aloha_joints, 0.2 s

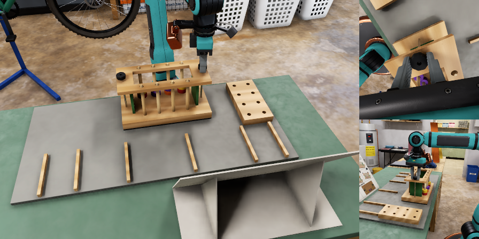R joints -19 -18 107 0 90 112, 452 133 182, 0 0 -100, 100 -5 0, 28. Camera 1290 29 749, -72 2 -70, 4 100 -1
[-0.328, -0.306, 1.875, -0.001, 1.572, 1.950, 0.26]

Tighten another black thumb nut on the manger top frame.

[-0.327, -0.305, 1.874, -0.001, 1.573, 2.620, 0.00]
